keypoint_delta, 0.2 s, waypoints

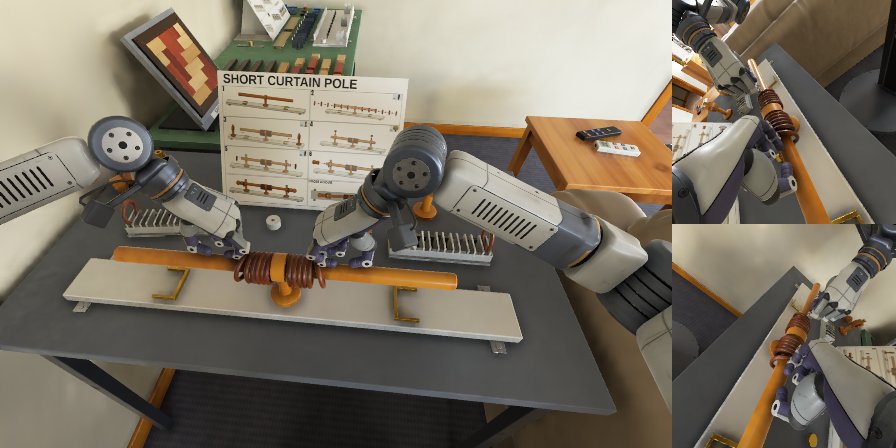R 13 441 323, 11 99 -1, -99 11 10, 9, tips 17 30 106, 18 64 108, 7 43 74, -10 40 66, -21 39 60. L -198 441 346, -11 99 1, -99 -11 10, 9, tips 18 -30 106, 18 -65 108, 6 -43 74, -10 -40 66, -21 -39 60. Base. Camera 558, 0 72 69, 100 0 0

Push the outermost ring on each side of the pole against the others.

R494500501503500499494501500t500499500i500500500m500500500r500500500l500500500 L506500498496499501505500500t500500499i500500500m500500500r500501499l500500500 B500500500
